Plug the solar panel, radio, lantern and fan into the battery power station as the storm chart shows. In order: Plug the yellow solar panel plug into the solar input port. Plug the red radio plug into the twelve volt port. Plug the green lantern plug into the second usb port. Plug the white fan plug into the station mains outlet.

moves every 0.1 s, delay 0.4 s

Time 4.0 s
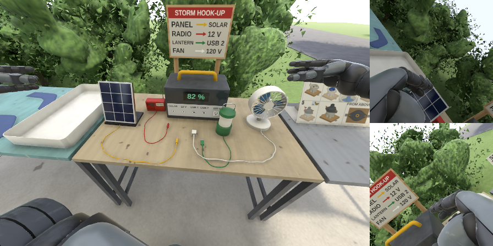C541 R580535346419526552555506583096t517487622i529606624m506607625r482607621e618581236 L404533331569525568572484433096t517513622i529394624m506393625r482393621e392591231 E524541

hold
B501500503
B503500512
B506500526
L499500500 B510500540
R498500502 B513501550
L499501501 B514501558
B516501565
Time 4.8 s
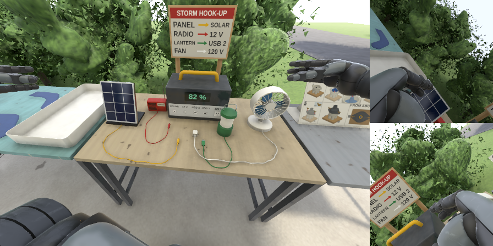C541 R580534347419526552555506583096t517487622i529606624m506607625r482607621e618581235 L404533331569525568572484433096t517513622i529394624m506393625r482393621e392591232 E524541

R499500500 L499500499 B518501571
B519501575
B519501576
B519502576
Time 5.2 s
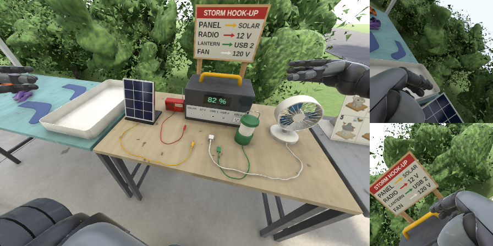C541 R579535347419526552555506583096t517487622i529606624m506607625r482607621e618581232 L403533330569525568572484433096t517513622i529394624m506393625r482393621e392591233 E524541

B519501573
B517501567
B515501560
B513501554
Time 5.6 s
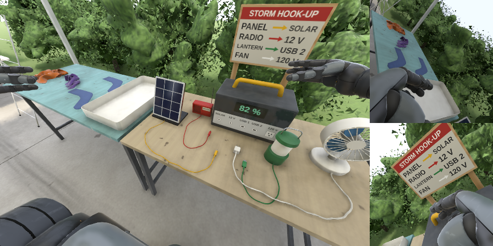C541 R579535347419526552555506583096t517487622i529606623m506607625r482607621e618581232 L403533330569525568572484433096t517513622i529394624m506393625r482393621e392592233 E524541

B511501543
B508501531
R501500498 L501500500 B505500518
R502500498
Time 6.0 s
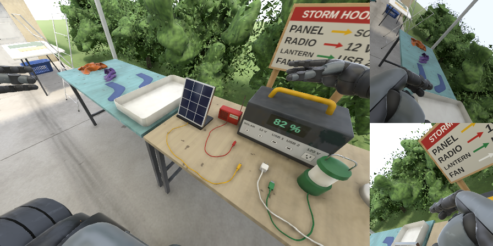C541 R579535347419526552555506583096t517487622i529606623m506607625r482607621e618581233 L403533330569525568572484433096t517513622i529394623m506393625r482393621e392592233 E524541

R502499498 L502499499
hold
hold
hold
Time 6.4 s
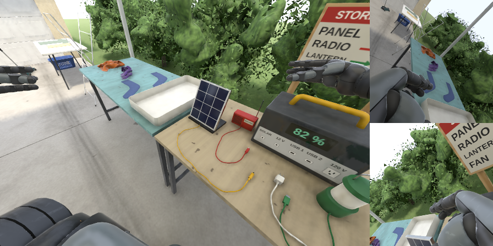C541 R579535347419526552555506583096t517487622i529606623m506607625r482607621e618581236 L403533330569525568572484433096t517513622i529394623m506393625r482393621e392592231 E524541

E497500
E481502
E452505
E419508
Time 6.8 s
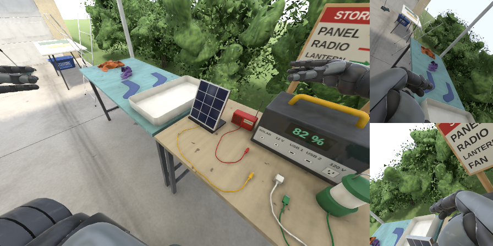C541 R580535346419526552555506583096t517487622i529606623m506607625r482607621e618581236 L404533330569525568572484433096t517513622i529394623m506393625r482393621e392592231 E524541

E389510
E370512
E365512
E375512
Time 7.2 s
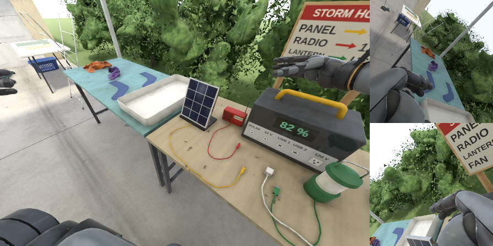C542 R565534355413526542545506589096t517487622i529606623m506607625r482607621e616581250 L393533319561525575579484441096t517513622i529394623m506393625r482393621e392591219 E517542

E398510
E432507
hold
hold
